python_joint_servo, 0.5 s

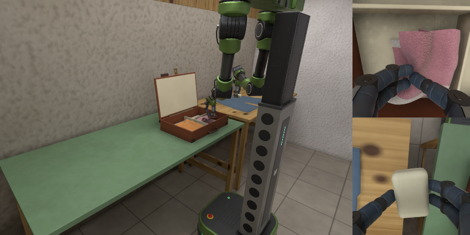R joints 40 1 109 -25 -78 -142, 385 -535 202, -1 0 -100, -18 98 0, 41, tips 0 -29 145, 12 29 147, -12 30 146. L joints -56 20 64 -38 -60 -116, 441 -201 85, 5 0 -100, 100 -8 5, 0, tips 0 6 141, 12 -6 144, -12 -7 144. Torso joints 780. Base. Camera -458 1186 665, 63 -69 -35, -73 -68 2
right.servo_j([0.694, 0.018, 1.895, -0.440, -1.364, -2.476])
right.gripper.move(0.041)
right.move_thumb(0.000, -0.029, 0.145)
right.move_index(0.012, 0.029, 0.147)
right.move_middle(-0.012, 0.030, 0.146)
left.servo_j([-0.980, 0.347, 1.109, -0.664, -1.045, -2.025])
left.gripper.move(0.000)
left.move_thumb(0.000, 0.006, 0.141)
left.move_index(0.012, -0.006, 0.144)
left.move_middle(-0.012, -0.007, 0.144)
torso.move(0.780)
base.move(0.000, 0.000, 0.000)

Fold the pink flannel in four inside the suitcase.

right.gripper.move(0.026)
right.move_thumb(0.000, -0.018, 0.142)
right.move_index(0.012, 0.020, 0.145)
right.move_middle(-0.012, 0.021, 0.145)
left.servo_j([-0.962, 0.373, 1.140, -0.659, -1.103, -2.043])
left.move_thumb(0.000, -0.015, 0.128)
left.move_index(0.012, 0.012, 0.134)
left.move_middle(-0.012, 0.011, 0.135)
